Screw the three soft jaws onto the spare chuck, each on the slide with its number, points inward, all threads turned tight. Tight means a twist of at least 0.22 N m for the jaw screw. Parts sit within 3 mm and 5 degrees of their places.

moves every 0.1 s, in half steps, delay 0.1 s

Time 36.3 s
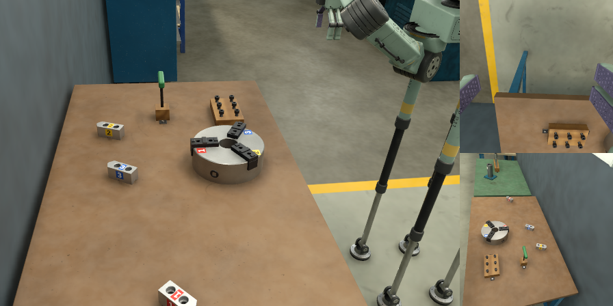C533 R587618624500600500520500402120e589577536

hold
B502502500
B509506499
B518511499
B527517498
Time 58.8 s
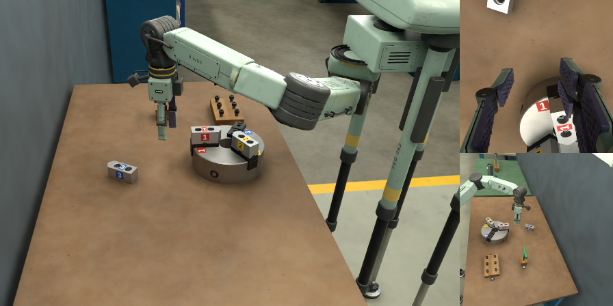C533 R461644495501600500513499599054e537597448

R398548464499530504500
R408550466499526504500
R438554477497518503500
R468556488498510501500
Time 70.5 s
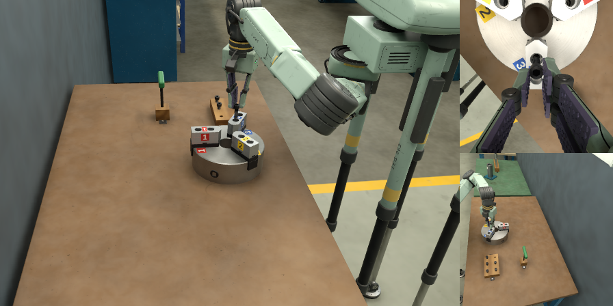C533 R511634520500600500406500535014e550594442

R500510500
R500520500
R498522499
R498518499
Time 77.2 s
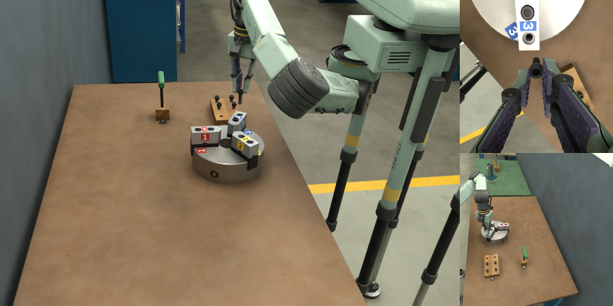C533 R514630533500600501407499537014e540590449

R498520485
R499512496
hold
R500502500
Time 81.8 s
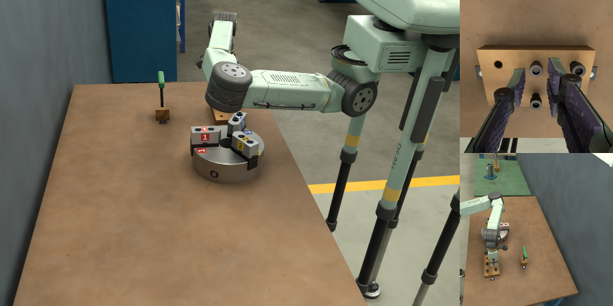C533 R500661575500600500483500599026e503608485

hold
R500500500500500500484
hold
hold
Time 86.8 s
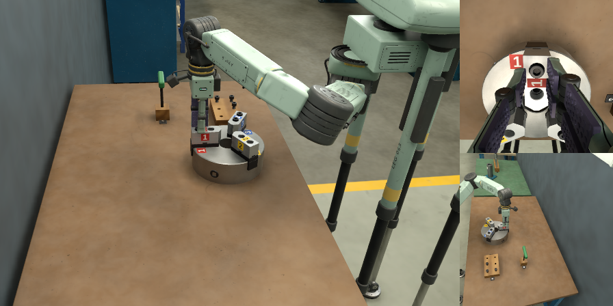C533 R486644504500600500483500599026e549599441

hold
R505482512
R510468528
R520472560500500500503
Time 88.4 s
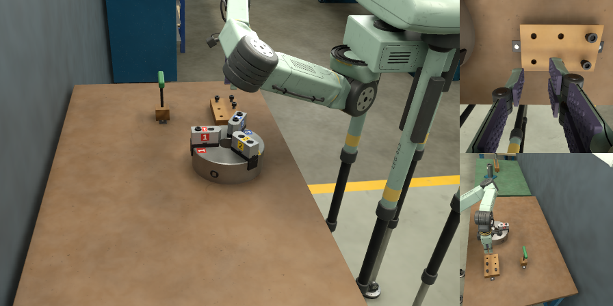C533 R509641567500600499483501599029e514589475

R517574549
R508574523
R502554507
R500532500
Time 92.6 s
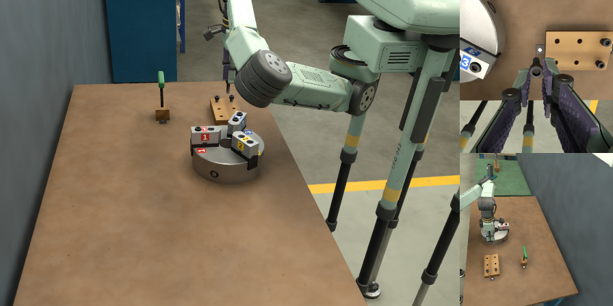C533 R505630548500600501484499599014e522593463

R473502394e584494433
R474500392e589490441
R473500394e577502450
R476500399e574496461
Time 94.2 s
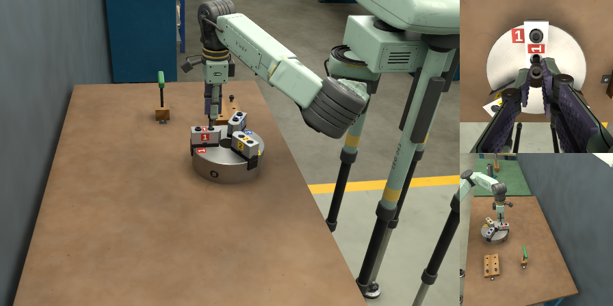C533 R495635505500600500484500599014e553595440

R502518501
R502522501
R500524500
R500526500
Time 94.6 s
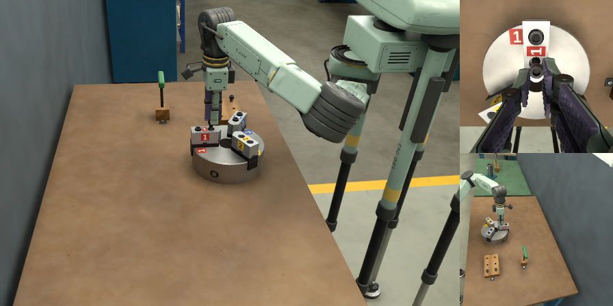C533 R495639506500600500484500599014e554597440

R500524500
R500516500
R500508500500500500512
R500502500
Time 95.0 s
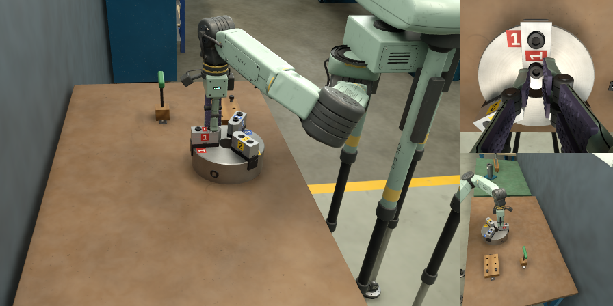C533 R495644506500600500484500599014e554599439

hold
hold
hold
hold
R500484513500504500500
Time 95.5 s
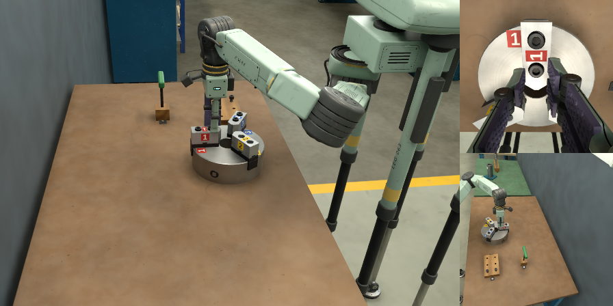C533 R495644506500600500484500599026e554599439

R502468530500512500500
R502472563500524500503
R501488594500536500503
R502500613500542500503
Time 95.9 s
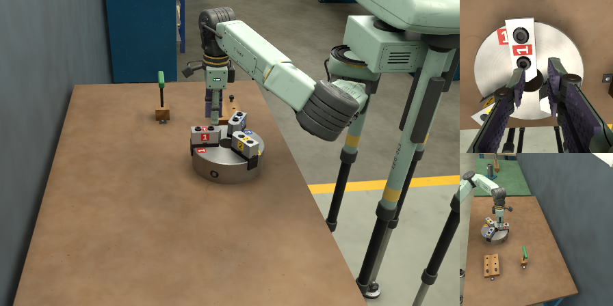C533 R495639512500600500492500600026e549596442

R503502616500542500500
R505500616500544500500
R503500616502544501500e413496574
R503500616502544501500e418500580
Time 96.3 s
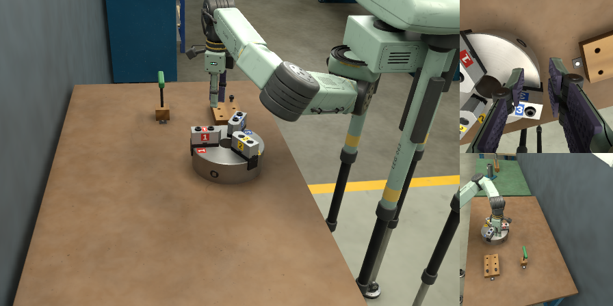C533 R496639536500600499523501597029e531593454

R505500618502544501500
R503500618502544501500
R504502614502542501500
R503510616502544501500
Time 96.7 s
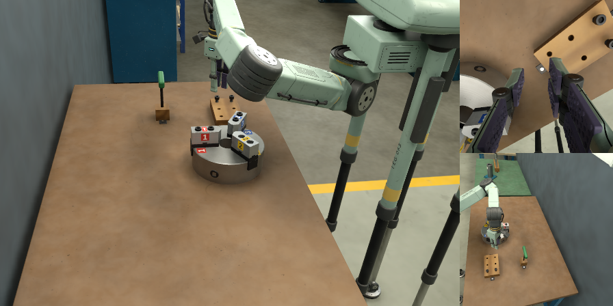C533 R496639560500600500552500585029e515592473

R503522609500542500500
R502550586500532500500
R500574556502520501500
R500576527504512501500
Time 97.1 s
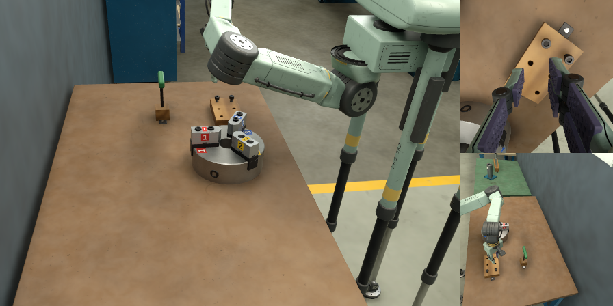C533 R497644582500600499574501567029e504593493

R500560508e489536501
R500534500
R501518498
R499508498
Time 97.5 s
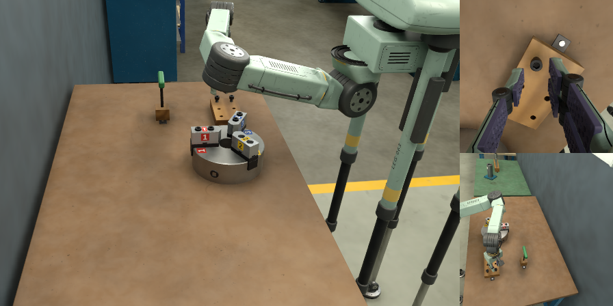C533 R497657586500600500578500563029e501600495

hold
hold
hold
R501508502500500500497
R501516502
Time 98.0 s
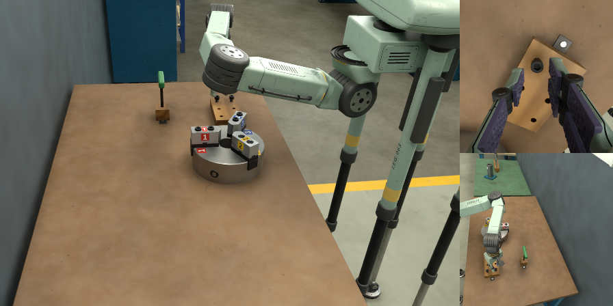C533 R497658585500600500578500563029e501601495

R500520500
R500516500
R500510500
R500506500
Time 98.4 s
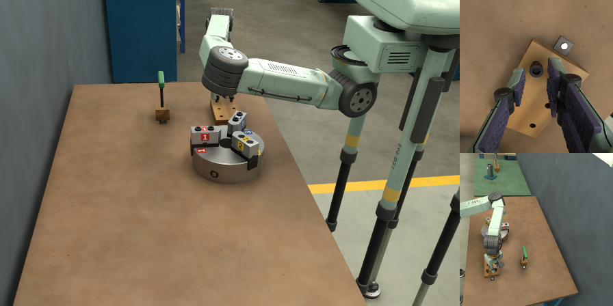C533 R497661586500600500578500563026e501602495

hold
R500500500500498500484
R500500500
hold
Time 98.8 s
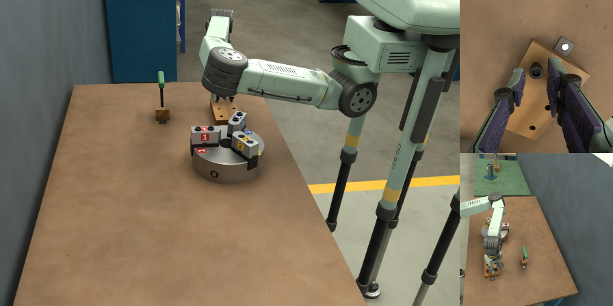C533 R497662586500600500577500563025e501602495

hold
hold
hold
R500500500498500499496
R500500500498500499505
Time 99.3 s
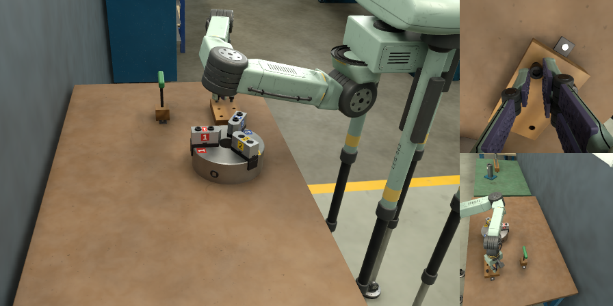C533 R497662586500600500577500564014e501602495

hold
hold
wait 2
R500476500
R500448500
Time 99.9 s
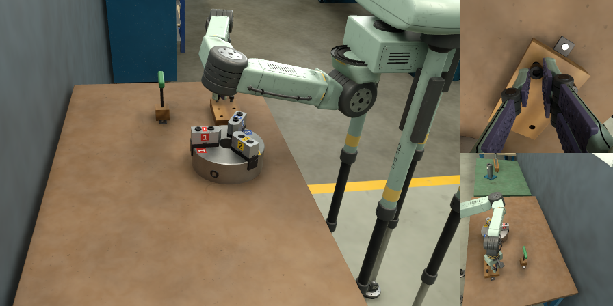C533 R497662586500600500577500564014e501602496

R501418498
R502402492
R505396476
R509404455
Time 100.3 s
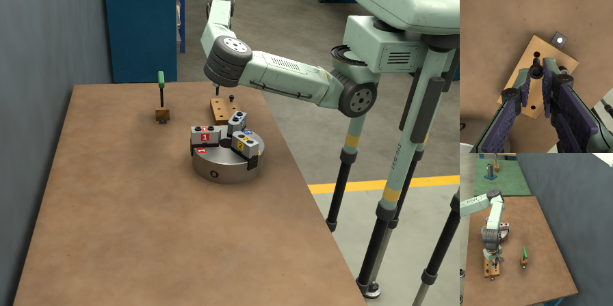C533 R497647585500600500577500564014e503595495

R513428427e529484438
R518452405e535498417
R520478391
R521492387
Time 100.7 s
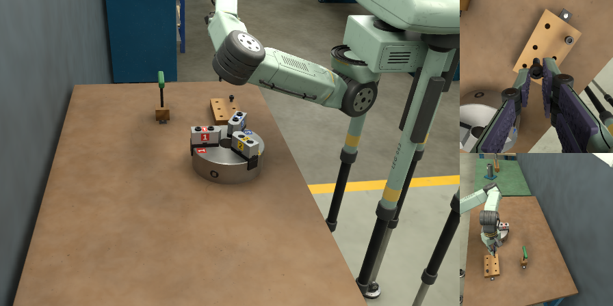C533 R500631572499600500577500564014e509590484

R523500386
R522502383e581506397
R522502385e590504401
R523500388e598502410
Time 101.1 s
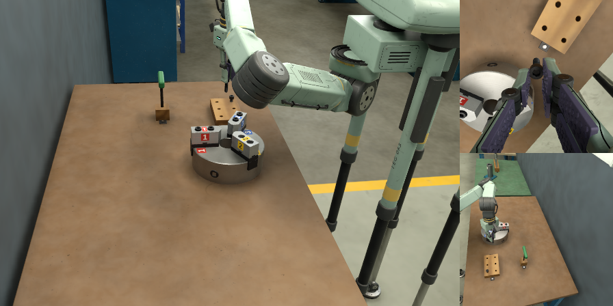C533 R504630548499600500577500564014e522593463

R523502386e609502415
R522502383e625492422
R521502387e621502436
R521500387e624502447
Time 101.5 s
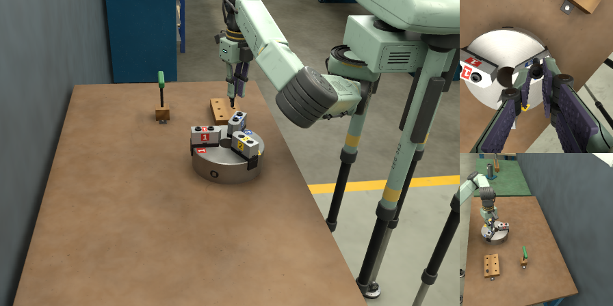C533 R509630525500600500577500564014e545593445

R521500394e624494462
R519502401e615496472
R516512425e580508482
R510520453e555504491
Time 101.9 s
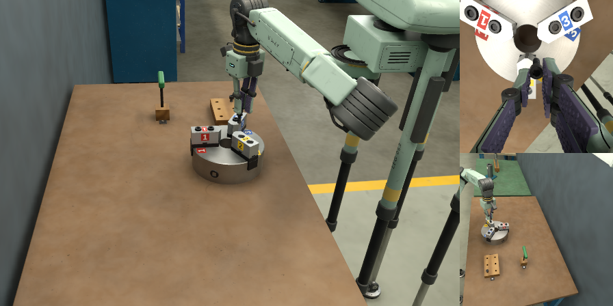C533 R513630503500600500577500564014e570593436

R504520480e532490499
R500512494e522482502
R500506500e510488503
R500502500e504496501
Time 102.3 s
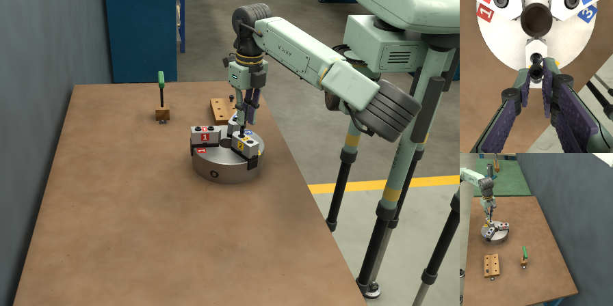C533 R515633496500600500577500564014e578592435

Re502498501
hold
R499502502
R499510502
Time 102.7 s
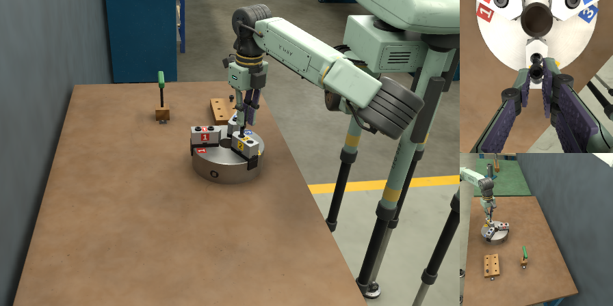C533 R515634496500600500577500564014e579592436

R498518501502502501500
R498520499
R501520498500500500500
R500522500
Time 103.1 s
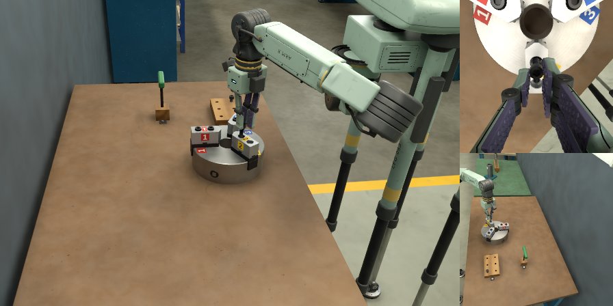C533 R514637497500600501578500563014e579593435

R500524500
R500526500
R500522500
R500516500
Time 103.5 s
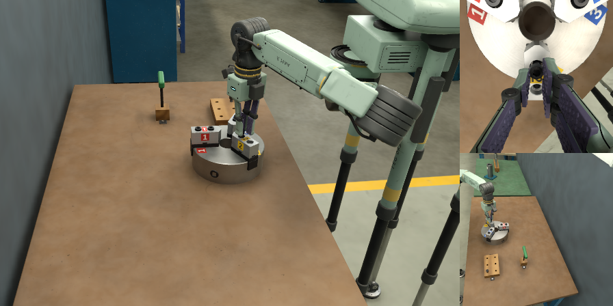C533 R514642496500600500577500563014e579595434

R500508500500500500512
hold
hold
hold
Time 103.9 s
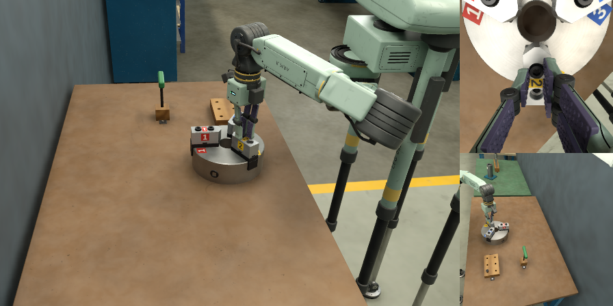C533 R514644496500600500577500563019e579596434

hold
hold
R500482513
R499468531
